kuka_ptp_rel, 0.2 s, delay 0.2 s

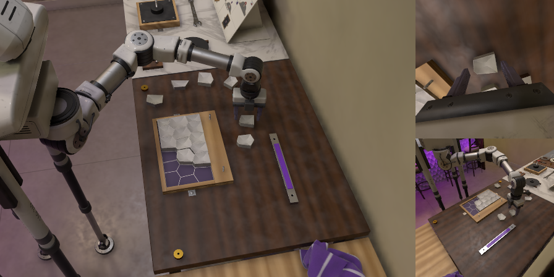R joints -61 97 99 80 82 82 -100, 797 217 38, 0 0 -100, 99 -14 0, 69. Torso joints 638. Base. Camera 574 -752 1154, 5 62 -78, 100 -8 0

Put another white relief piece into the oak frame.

PTP_REL {A1 -0.03, A2 -0.09, A3 0.10, A4 0.00, A5 0.07, A6 -0.12, A7 0.03}
